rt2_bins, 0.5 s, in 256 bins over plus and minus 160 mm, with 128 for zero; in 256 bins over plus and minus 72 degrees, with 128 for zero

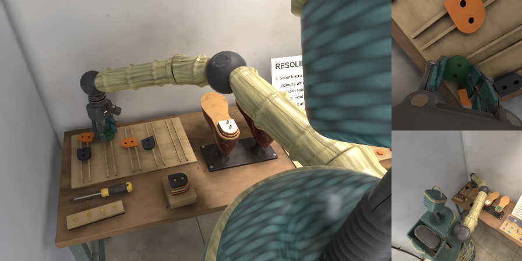R 903 163 35, 0 -1 -100, -58 81 0, 52. Base. Camera 2 204 822, 66 -32 -67, -41 -91 3

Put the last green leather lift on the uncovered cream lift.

0 124 122 152 128 128 126 149 128 128 128
